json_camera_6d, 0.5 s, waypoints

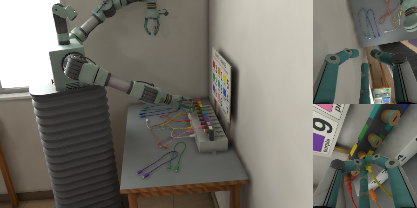R 222 26 1919, 93 33 18, -37 86 34, 2, tips 0 -4 140, 11 3 143, -12 3 144. L -18 -456 2028, 6 92 39, 37 34 -86, 30, tips 0 23 147, 20 -11 147, -20 -11 147. Camera 902, -7 -92 -39
{"right": {"position": [0.222, 0.026, 1.919], "rotation": [0.042, 0.379, -0.924, -0.372, 0.865, 0.338], "gripper": 0.002, "thumb": [0.000, -0.004, 0.140], "index": [0.011, 0.003, 0.143], "middle": [-0.012, 0.003, 0.144]}, "left": {"position": [-0.018, -0.456, 2.028], "rotation": [0.926, -0.201, 0.319, 0.372, 0.342, -0.863], "gripper": 0.030, "thumb": [0.000, 0.023, 0.147], "index": [0.020, -0.011, 0.147], "middle": [-0.020, -0.011, 0.147]}}

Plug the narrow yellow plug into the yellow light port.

{"right": {"position": [0.218, 0.024, 1.918], "rotation": [0.042, 0.379, -0.924, -0.369, 0.866, 0.338], "gripper": 0.010, "thumb": [0.000, -0.009, 0.140], "index": [0.015, 0.006, 0.143], "middle": [-0.015, 0.006, 0.144]}, "left": {"position": [-0.021, -0.457, 2.027], "rotation": [0.926, -0.203, 0.319, 0.372, 0.343, -0.863], "gripper": 0.031, "thumb": [0.000, 0.023, 0.147], "index": [0.020, -0.012, 0.147], "middle": [-0.020, -0.012, 0.147]}}
